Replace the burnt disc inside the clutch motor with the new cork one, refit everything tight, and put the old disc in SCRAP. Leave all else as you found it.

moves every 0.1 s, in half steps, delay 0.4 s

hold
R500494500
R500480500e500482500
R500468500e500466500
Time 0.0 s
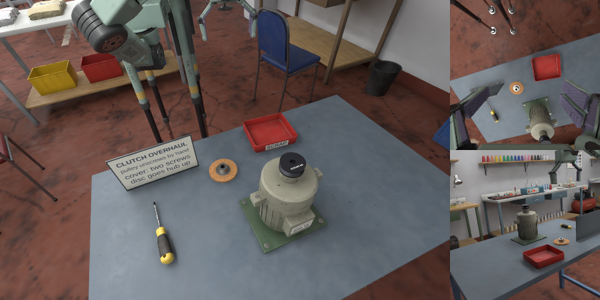C547 R498561416500600500600500507120e420543399

R500464500e498460499
R500476500e498472499
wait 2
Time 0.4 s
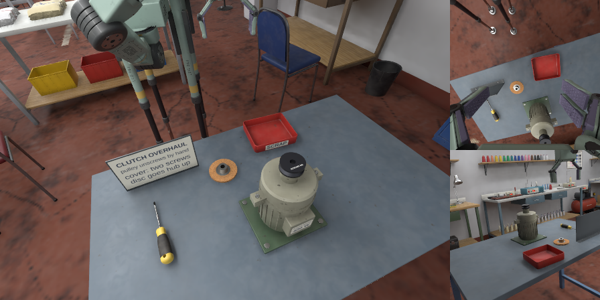C547 R498558416500600500600500507120e421541399

hold
hold
hold
B502503504
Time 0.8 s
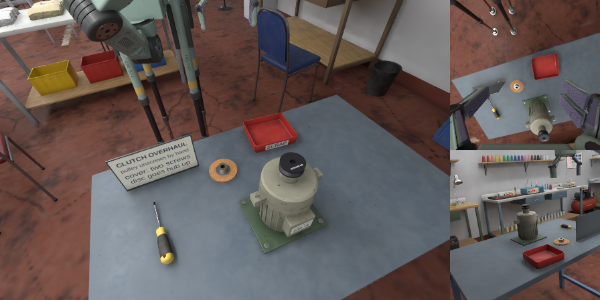C547 R498554416500600500600500507120e420535399

B507511512
B512520522
B517529531
B521534538
B523538542
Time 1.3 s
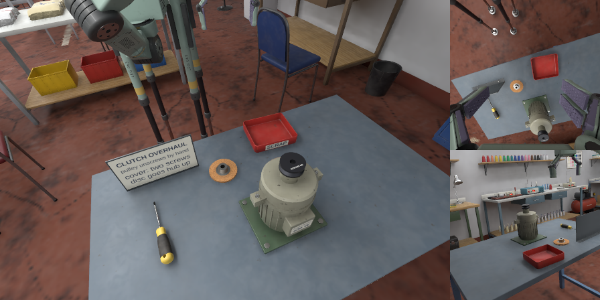C547 R499554416500600500600500508120e421536399

B523539544
B522538542
B520534538
B516527530
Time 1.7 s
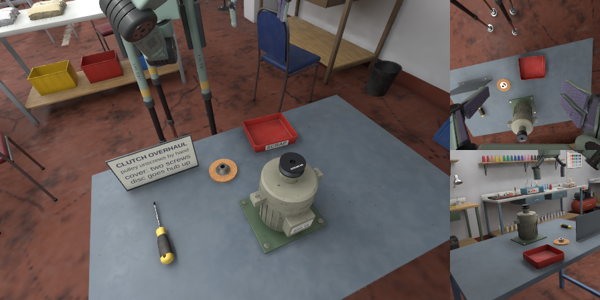C547 R523554419500600500599500517120e443536395

B512519521
B506510512
hold
hold
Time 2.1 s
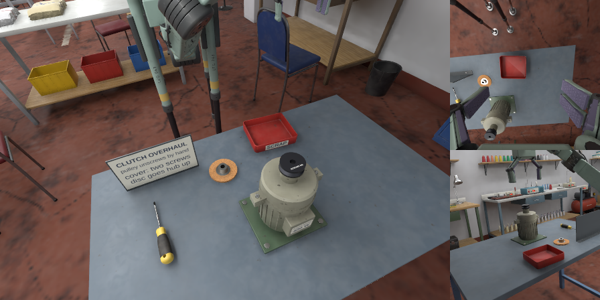C547 R551554425500600500596500528120e475536392

hold
hold
hold
hold
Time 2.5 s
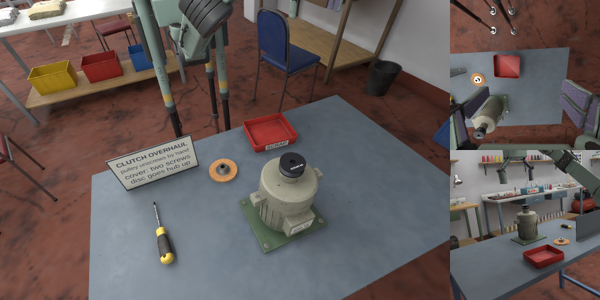C547 R558554427500600500595500531120e487536392

R499500498500502500500
R498502491500512500500
R496506483500526500500
R490510466500548500500
R486514449500572500495
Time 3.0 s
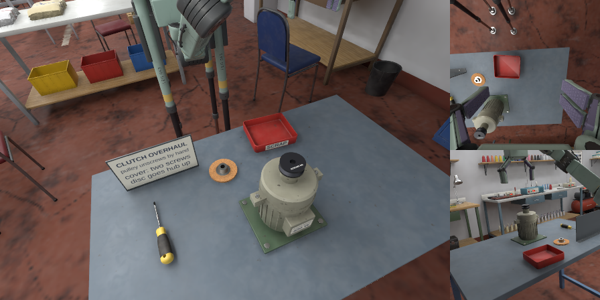C547 R558554427500600500595500531120e486536392

R482516437500592500500e448494494
R480518429500602500493e450500490
R480520426500608500500e453502490
R480520426500608500500e454502491
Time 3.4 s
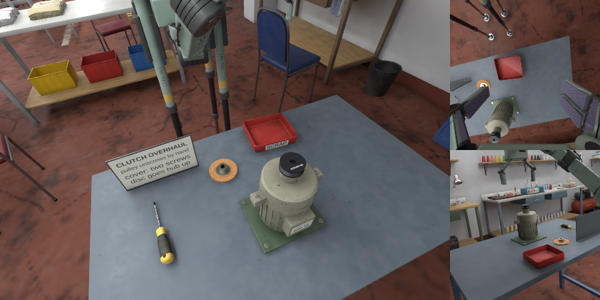C547 R556556422500600500600500506120e483535392

R478520427500608500500e459502495
R478520427500608500496e462508492
R480520426500606500500e473518486
R480520426497608500496e481530480
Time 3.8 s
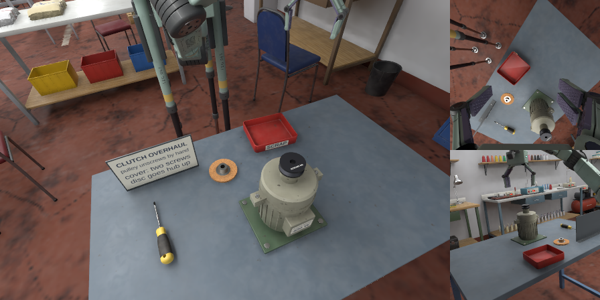C547 R552560407500600500578500437113e472534390

R479520424498610501500e479520487
R480520426500608500500e473506496
R480518429500606500500e478508495
R480520429498608501495e482506497
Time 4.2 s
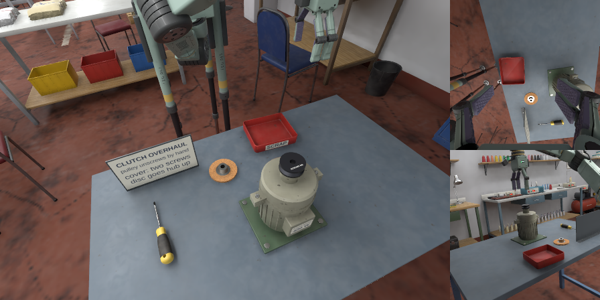C547 R548564392500600501511501401108e465536388

R479522424498610501500e482502500
R480520426499608498496e488508495
R480520426499608498500e491510495
R480520426500608500500e493500501
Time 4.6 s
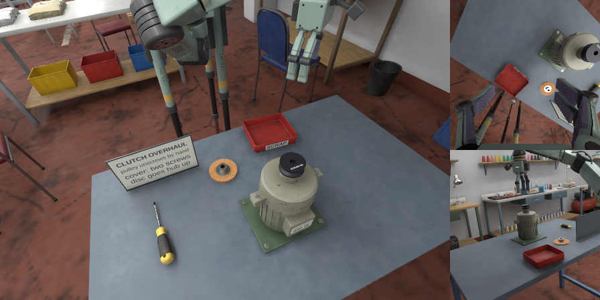C547 R543568377500600501438501422105e460539386

R480518426498608501500e498510494
R478518427498608501495e502516490
R480522429500606500500
R480522426500610500496
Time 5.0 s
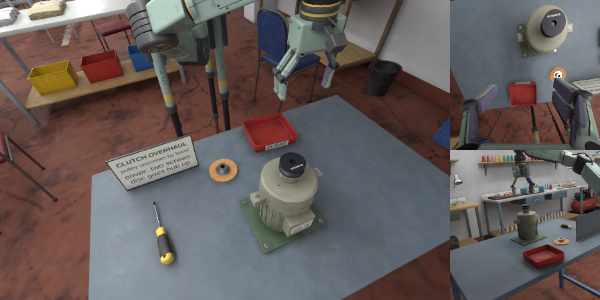C547 R539572361500600500401500489099e457541385

R481518427498608501500
R481518427497606500500
R481518433497598500500
R483516442498584501500
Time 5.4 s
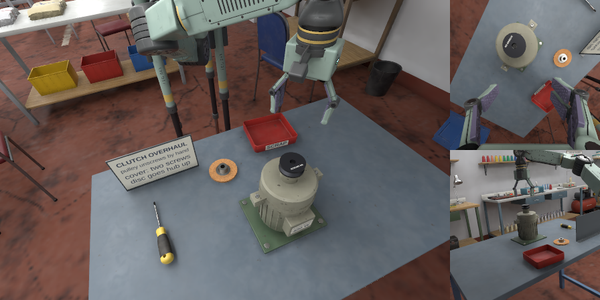C547 R534577345500600501422499562093e457543384

R490512459500562500500
R494508474499540498497
R495502488497518500500
hold
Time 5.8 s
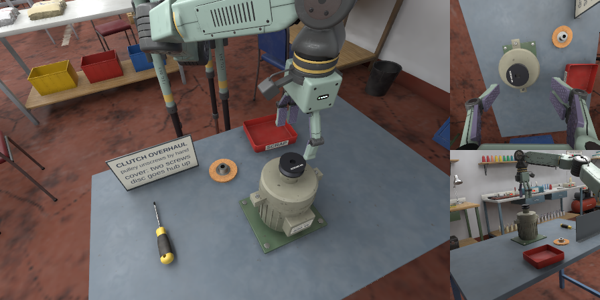C547 R530580331500600500484500599092e460543384

hold
hold
hold
hold
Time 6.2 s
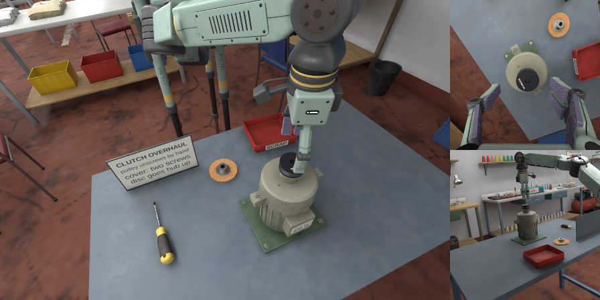C547 R529582326500600500509500600089e463544383

R501504502500504500497
R501508502500510500500
R503514503502518499489
R504518505502524499482
R504518505500524500500
R504520505500522500491
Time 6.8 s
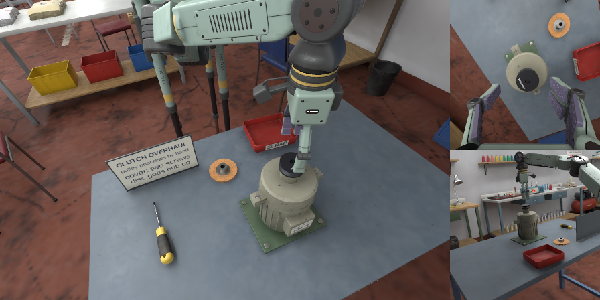C547 R529582326500600500510500600088e463543383

R503532503500516500500
R501544502
R498546501
R500538500
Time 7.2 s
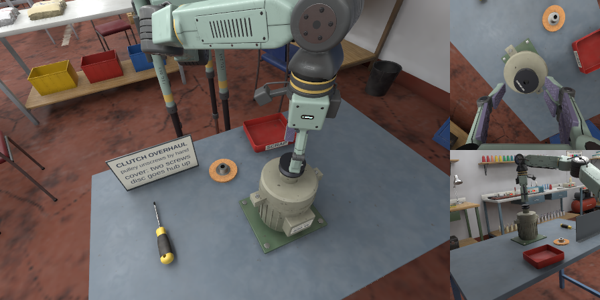C547 R530585327500600500525500597068e461544383

R500522500500500500500
hold
hold
R500500500500500500478
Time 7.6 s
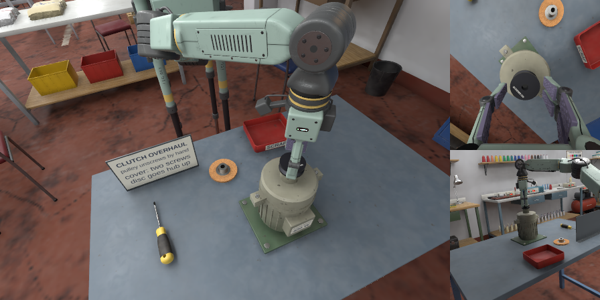C547 R530593328500600500532500595067e459546382

R500500500
hold
hold
hold
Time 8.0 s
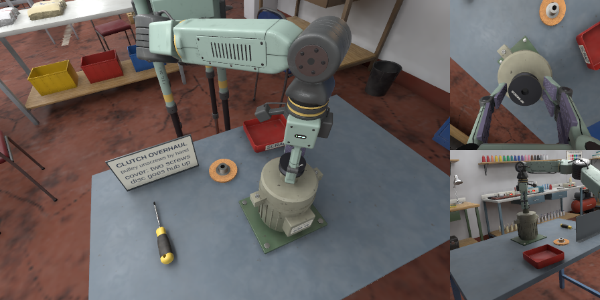C547 R530596328500600500532500595067e458547382

hold
hold
hold
hold
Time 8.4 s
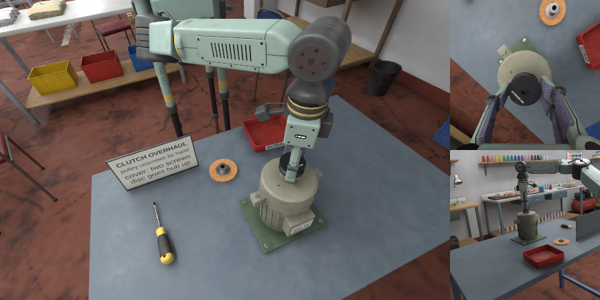C547 R530596328500600500532500595055e458547382

hold
R500500500500486500500
R500500500500468500500
R500500500500432500500
R500500500500402500500
R500500500500386500500
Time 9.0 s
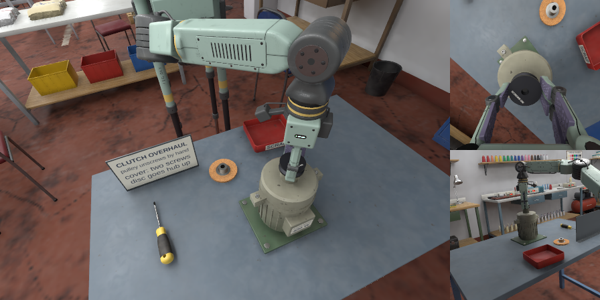C547 R530596328500600500532500595054e458547382

R499500498500382500500
R499500498500382500500
R499500498500384500500
R499500498500384500500
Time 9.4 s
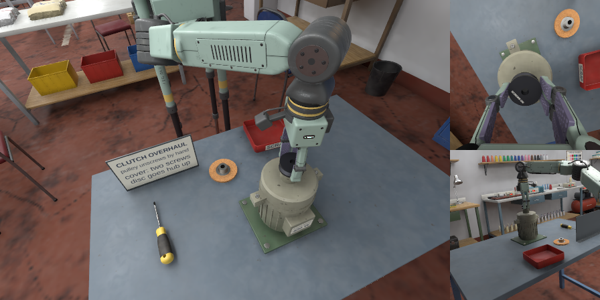C547 R530596328500600500490500599054e458549381

R500500497500386500500
R500500497500384500500
R500500497499384498500
R500500497499384498500
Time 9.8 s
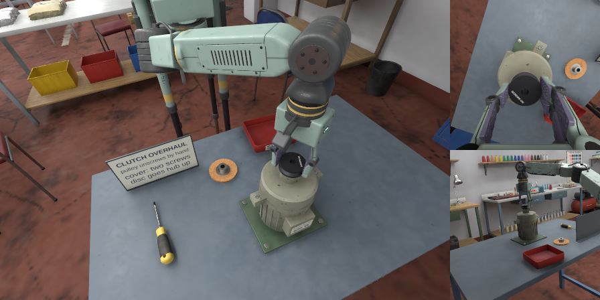C547 R530596328500600500418500558054e458552379

R500500497499384498500
R502500499499384498500
R502500499499386498500
R502500499499386498500
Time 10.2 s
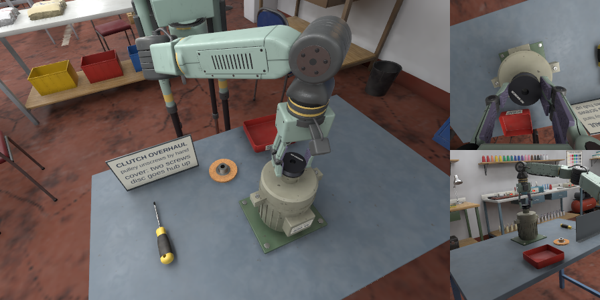C547 R530596328500600501402500479054e458555378

R502500499500382500500
R502500499500382500500
R502500499500386500500
R502500499502384499500
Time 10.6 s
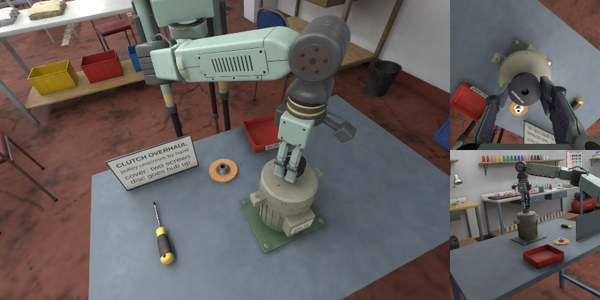C547 R530596328500600500449500414054e458558377

R503500500502384499500
R503500500500384500500e501496502
R503500500500382500500
R501500502500384500500
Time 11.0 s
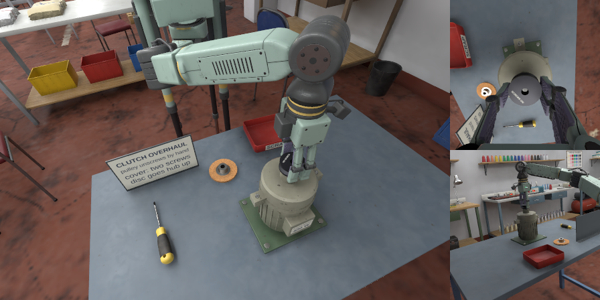C547 R530596328500600500531500405054e458560376

R501500502500384500500
R501500502500384500500
R501500502500388500500
R500500500500414500500
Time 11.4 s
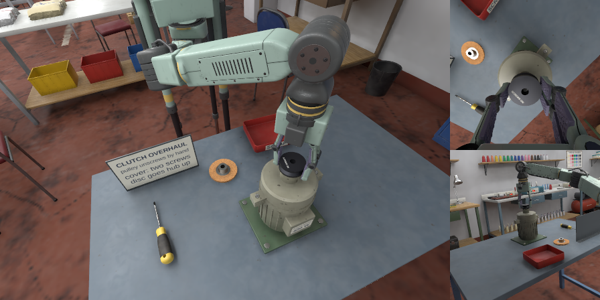C547 R530596327500600500591500458054e458560376

R500500500500446500500
R500500500500476500500
R500500500500492500500
hold
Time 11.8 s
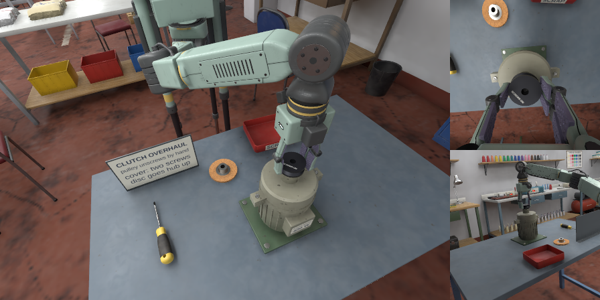C547 R530595327500600500593500538054e459562376

hold
R500500500500502500510
R500500500500508500507
R500500500500516500500
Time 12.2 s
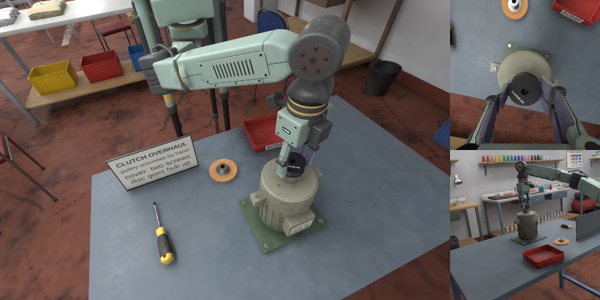C547 R530595327500600500581500559054e459562376

R500500500500528500500
R500500500500560500500
R500500500500594500500
R500500500500612500500
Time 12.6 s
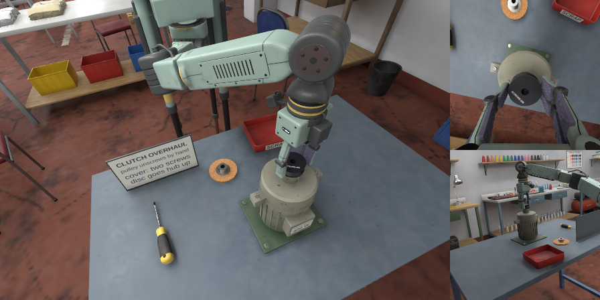C547 R530595327500600500582500558061e459562376

R500500500500616500500
R500500500502616499500
R500500500502616499500
R500500500500618500500
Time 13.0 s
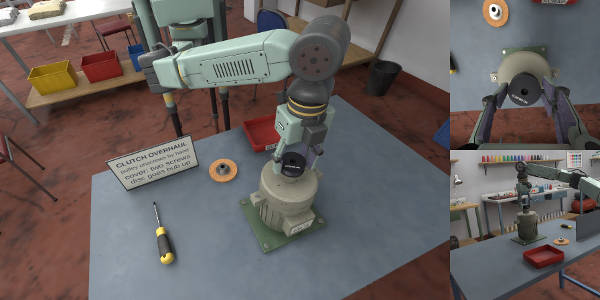C547 R530596327500600500598500520062e459561376

R500498500500614500500
R500500500500616500500
R500500500500616500500
R500500500500618500500
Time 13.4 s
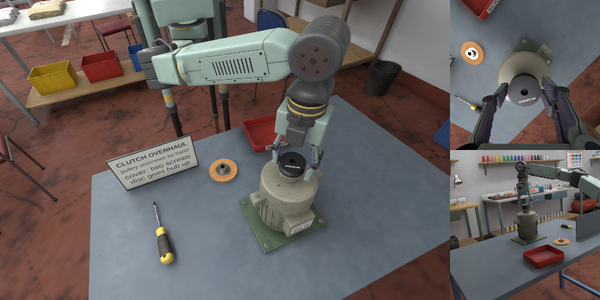C547 R530596327500600500580500440062e458560377

R500500500500618500500
R500500500500616500500
R500500500500616500500
R500498500500616500500
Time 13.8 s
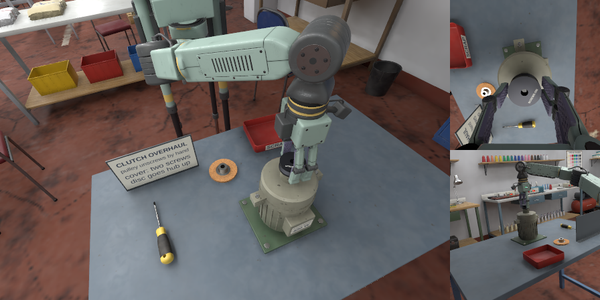C547 R530596327500600500511500401062e458557377

R500500500500616500500
R500500500500616500500
R500500500500616500500
R500500500500614500500
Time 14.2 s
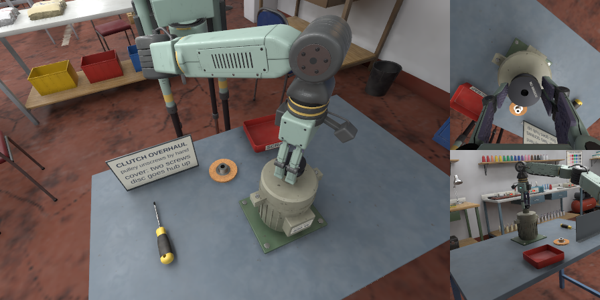C547 R530595327500600500433500425062e458554378

R500500500500616500500
R501500502500616500500e497496503
R500500500500616500500
R500500500500616500500e498498501
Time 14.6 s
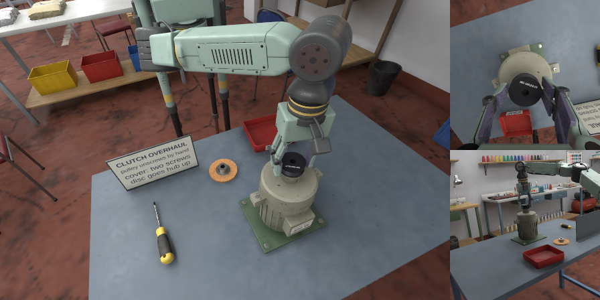C547 R530595327500600500400500499062e458551380

R500500500500616500500e499506498
R500500500500616500500
R499500498500610500496
R500498500500580500500
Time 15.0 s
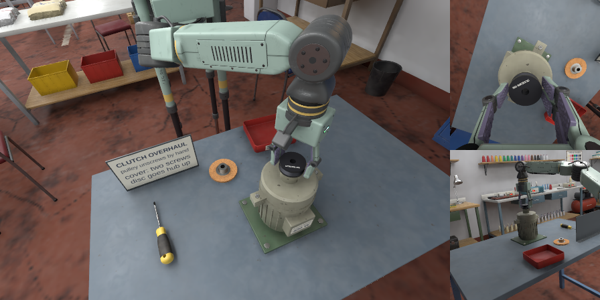C547 R530596328500600500433500574062e458549381

R501500502500548500488
R500500500500522500500
R500500500500510500500
R500500500500492500500
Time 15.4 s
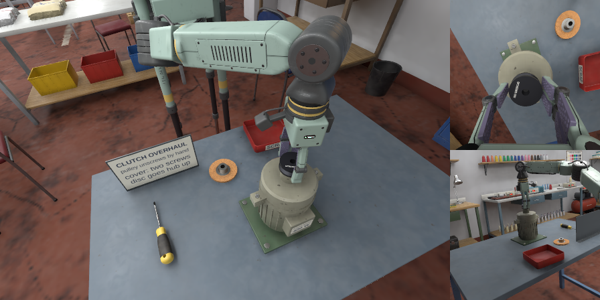C547 R530596327500600500507500600061e458548381

R500500500500470500493
R500500500500434500504
R500500500500404500500
R500500500500386500500
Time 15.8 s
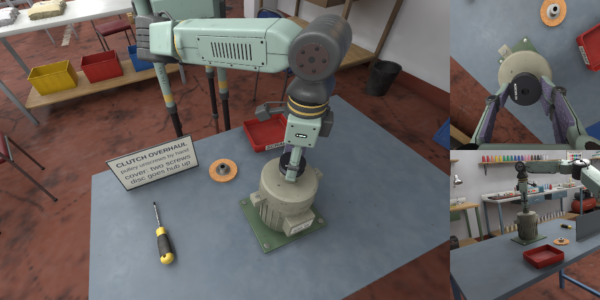C547 R530595327500600500531500595055e459547382

R500500500500384500500
R500500500500386500500
R499500498500384500500
R499500498500384500500
